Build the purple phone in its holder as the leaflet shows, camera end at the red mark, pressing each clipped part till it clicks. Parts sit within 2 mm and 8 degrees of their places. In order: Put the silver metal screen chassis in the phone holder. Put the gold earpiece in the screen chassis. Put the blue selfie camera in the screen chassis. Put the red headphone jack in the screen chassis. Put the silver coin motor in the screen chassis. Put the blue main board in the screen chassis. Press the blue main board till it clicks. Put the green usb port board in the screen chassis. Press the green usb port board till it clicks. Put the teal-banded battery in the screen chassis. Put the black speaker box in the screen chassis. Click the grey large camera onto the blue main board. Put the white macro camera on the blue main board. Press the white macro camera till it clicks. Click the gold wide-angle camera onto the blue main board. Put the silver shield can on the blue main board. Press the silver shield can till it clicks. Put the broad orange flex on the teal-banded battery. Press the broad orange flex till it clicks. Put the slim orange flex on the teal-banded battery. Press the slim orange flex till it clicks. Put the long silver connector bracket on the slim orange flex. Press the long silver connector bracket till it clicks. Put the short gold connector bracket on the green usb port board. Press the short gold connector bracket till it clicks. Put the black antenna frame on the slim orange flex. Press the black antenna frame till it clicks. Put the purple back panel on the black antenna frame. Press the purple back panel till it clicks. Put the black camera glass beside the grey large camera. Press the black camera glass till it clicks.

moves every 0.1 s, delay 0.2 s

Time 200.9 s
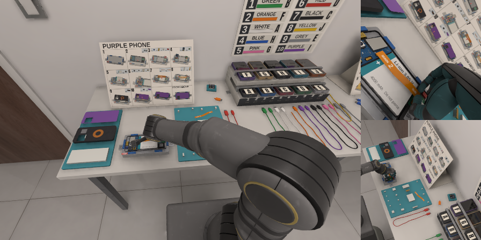C548 R482630343506600500483501598003t514527590i515547592m506537559e535545269 E495548

Rt500501500i500499500
Rt500499500i500501500
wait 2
Rt500499500i500501500
Rt500495500i500504500
Ri499504500
Rt500497500i499506500m500500501
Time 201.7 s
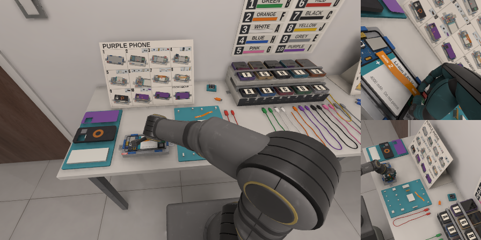C548 R482630343506600500483501598007t514523590i515550592m506537559e535545269 E495548

Rt500502500m500500502
hold
R501498500m500500502
R501497500
R503495501
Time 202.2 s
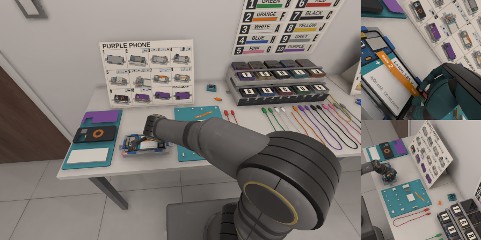C548 R482630343506600500483501598009t514524590i515555592m506536562e535545269 E495548

R504493501
R506493502
R507494502
hold
R503498501
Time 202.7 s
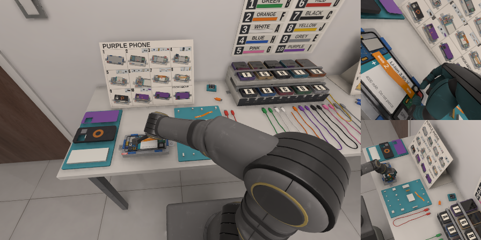C548 R484627343506600500483501598009t514524590i515555592m506536562e537545268 E495548

hold
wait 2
R498500500500504501500t501504500i501495500
R496500499499508502500
R494501499499512502500i500495500
R494501499499513502500t500502500i500495500
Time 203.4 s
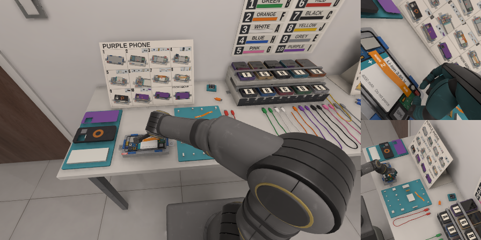C548 R484627343505600500485501599006t515526590i515552592m506536562e537545268 E495548

R494501499499513502500i501495500
R494500499499513503500t500501500i501495500
R493501498499513503500t500503500i501495499
R493501498499514503500t500504500
R493501498499515503500t500504500i500498500
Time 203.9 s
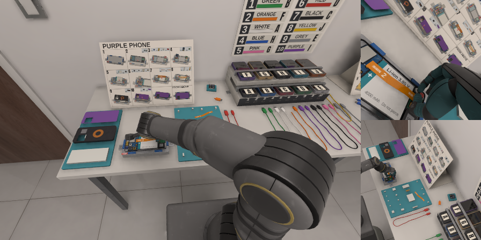C548 R481627342501600497505503600000t515529590i516545592m506536562e532545269 E495548

R493501499499515503500t500504500
R493501499499515503500t500504500
R492501499499515503500t500500499
R492500498499515503500t500500499i500498499
R493501498499515503500m500500499e485504499
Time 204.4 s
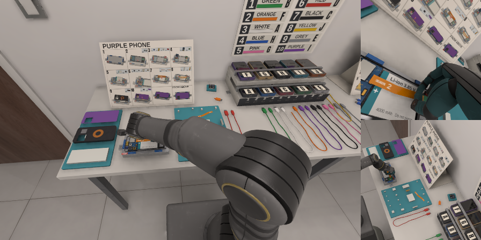C548 R477628341496600496528505596000t515534591i516543592m506536562e526546270 E495548

R493501498499515503500
R493501498499515503500
R493500499499515503500
R493500499499515503500
R494501499499513503500
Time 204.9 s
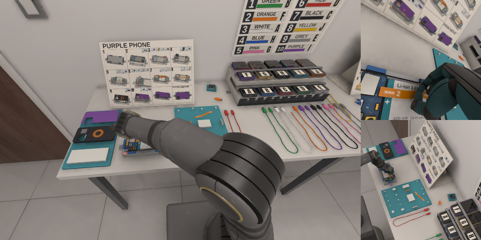C548 R473628340490599496552508585000t515532590i516542592m506536561e520548270 E495548

R496502499499510502500
R498501500m500500499
R500501500
R500502501
R501503501500500501500
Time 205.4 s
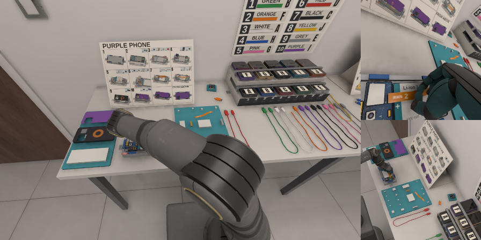C548 R471629340487599497562511577000t515532590i516542592m506536561e517550271 E495548

R501504501
R501505500
R501506500
R501507500
hold
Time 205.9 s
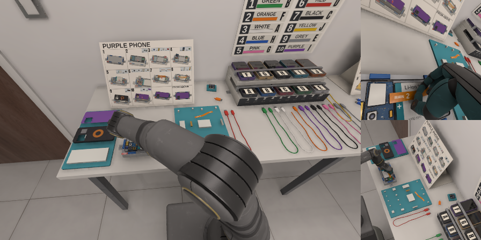C548 R470630340486599497562511577000t515532590i516542591m506536560e516550271 E495548

Rt500502500
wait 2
R500501500t500501500i500501501
R500497500t500500501i499504501m500500501
R500493500t500497500i499508501m500500502
R502491501t500499500i499506501
R509491505500497499500t500494500i499509501
